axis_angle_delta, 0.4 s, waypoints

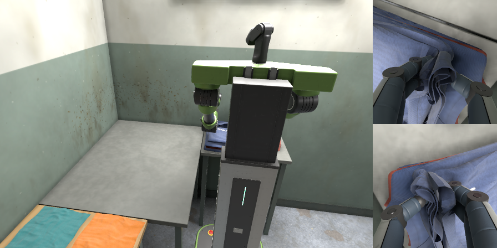R 666 10 914, -34 -1 -94, -94 5 34, 2, tips 0 -9 145, 12 10 147, -12 11 148. L 647 205 913, -34 -2 -94, 91 24 -33, 4, tips 0 11 144, 12 -10 148, -12 -10 147. Base. Camera -1012 143 1760, 88 14 -46, 17 -99 2

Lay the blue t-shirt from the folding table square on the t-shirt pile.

right position: -1.2 0.2 -0.2; rotation: -0.62 0.79 0.01 0.3; gripper: 0.0; thumb: 0.0 3.1 -2.0; index: 0.0 -2.6 -1.4; middle: 0.0 -2.8 -1.5
left position: -1.2 0.3 -0.2; rotation: 0.09 0.99 -0.08 0.3; gripper: 0.0; thumb: 0.0 -2.9 -1.7; index: 0.0 2.8 -1.5; middle: 0.0 2.7 -1.5
base: 0.0 0.0 0.0
